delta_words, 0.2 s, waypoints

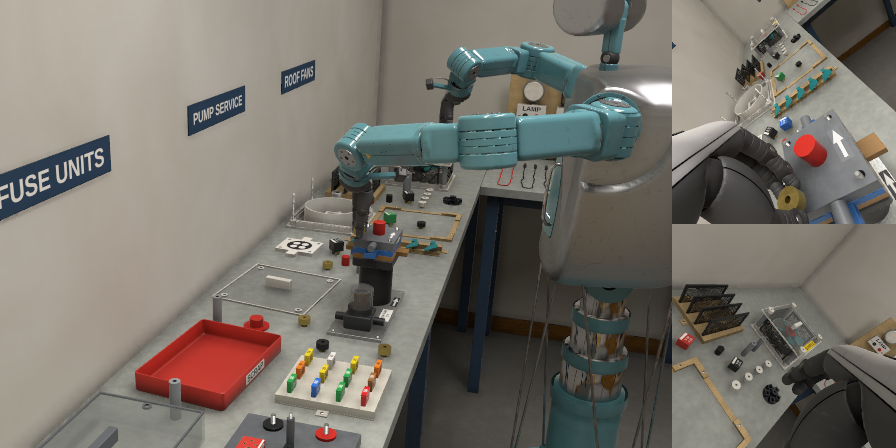R 317 429 2086, 0 100 0, 1 0 100, 96, tips 15 -12 123, 24 105 124, 6 106 125. L 69 521 1528, 0 100 -1, -2 -1 -100, 17, tips 14 -31 124, 23 -63 125, 7 -63 125. Base. Camera 699, 1 32 95, 100 -4 0

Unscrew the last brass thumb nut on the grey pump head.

R down 1 ccw 1i499500500m500500500 L away 1 ccw 34 close 14t502485496i500503499m499507497 B500500500
